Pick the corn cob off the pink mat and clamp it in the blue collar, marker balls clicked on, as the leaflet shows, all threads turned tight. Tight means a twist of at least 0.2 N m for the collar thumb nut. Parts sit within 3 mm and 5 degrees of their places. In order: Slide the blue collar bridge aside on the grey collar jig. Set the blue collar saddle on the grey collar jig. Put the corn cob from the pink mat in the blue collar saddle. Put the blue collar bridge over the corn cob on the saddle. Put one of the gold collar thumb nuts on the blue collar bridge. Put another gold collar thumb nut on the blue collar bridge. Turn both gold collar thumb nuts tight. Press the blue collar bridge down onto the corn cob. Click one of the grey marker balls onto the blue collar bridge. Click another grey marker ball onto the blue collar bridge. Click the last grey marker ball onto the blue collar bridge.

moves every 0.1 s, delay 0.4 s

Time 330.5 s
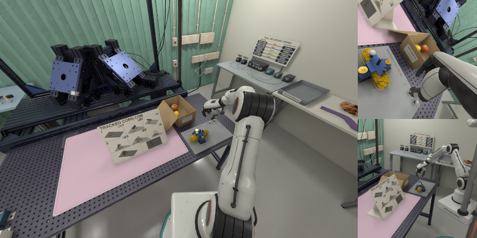C545 R566678432511599509420503560026t521534676i521600678m509562605r486557594l470555585e559565323

R506520509500503499500
R503513505
R501507502501501500500
R500503500
hold
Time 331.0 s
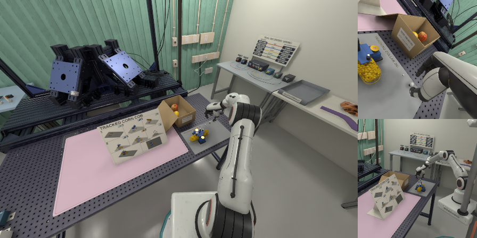C545 R574694442508600501427505568026t521534676i521600678m509562605r486557594l470555585e565584334

hold
hold
R500501499
R500503500
R500506500
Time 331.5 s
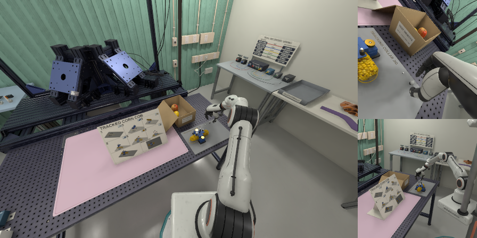C545 R575698444509600501428505569026t521534676i521600678m509562605r486557594l470555585e565588336

R500508500
R500509500
R500509500
R500507499
R500504499
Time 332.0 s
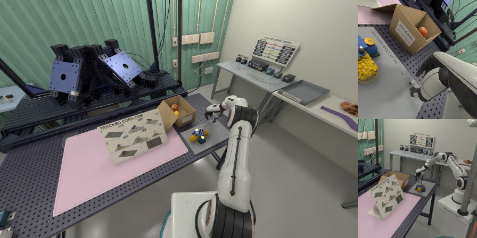C545 R575700444509600501428505569026t521534676i521600678m509562605r486557594l470555585e565589336

hold
hold
Rt500502500i500497500
Rt500504500i500495500
Rt500504500i500495500
